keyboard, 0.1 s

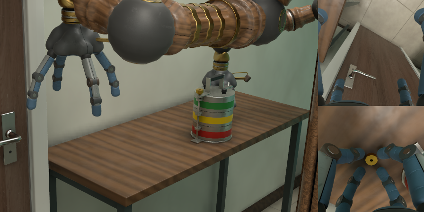R 256 677 1975, 1 100 0, -66 0 -75, 42, tips 0 -31 179, 30 0 179, 0 31 178, -30 0 179. L -187 389 1222, 0 100 0, 56 0 -83, 195, tips 0 110 179, 110 0 179, 0 -110 179, -110 0 179. Camera 711, 1 32 95, 100 -4 0

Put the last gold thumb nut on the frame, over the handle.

R> f4 x16 thumb 0 5 0 index -5 0 0 middle 0 -5 0 ring 5 0 0
